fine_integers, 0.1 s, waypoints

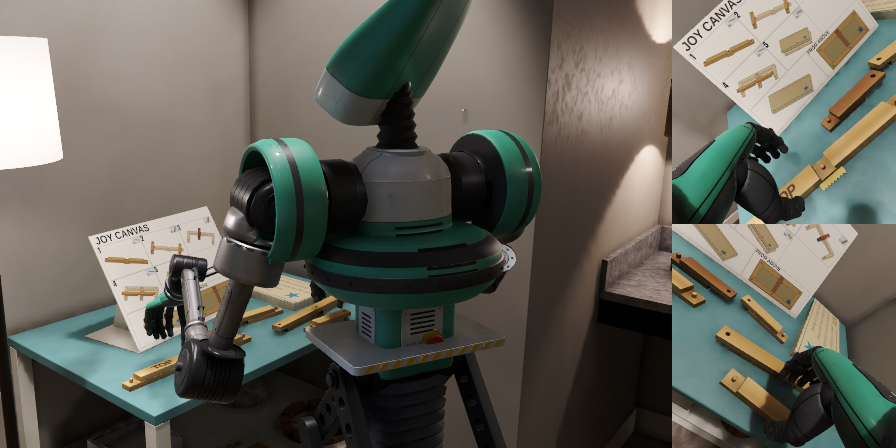R 578 -148 71, 0 -1 -100, 90 44 0, 59, tips 15 10 124, 21 84 126, 4 84 125, -12 85 122, -28 87 109. L 486 271 75, 3 -4 -100, -96 -27 -2, 60, tips 15 -9 124, 21 -84 126, 4 -84 125, -12 -85 121, -28 -87 109. Base. Camera -935 573 676, 87 -43 -23, -44 -90 1
57808,-14823,7083,16566,26650,-64,5928,1502,978,12447,2105,8379,12571,400,8433,12536,-1244,8509,12170,-2751,8683,10925,48602,27117,7466,24983,-18903,749,6050,1523,-878,12410,2130,-8415,12559,434,-8440,12519,-1248,-8480,12132,-2810,-8681,10913,0,0,0

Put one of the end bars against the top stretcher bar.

57823,-14599,5648,16577,26617,27,5262,1502,1478,12447,2105,7979,12571,400,7933,12536,-1244,8009,12170,-2751,8183,10925,48602,27104,7453,24982,-18899,749,6056,1467,-915,12407,2136,-8421,12556,440,-8375,12517,-1242,-8536,12124,-2801,-8689,10910,2,-1,0
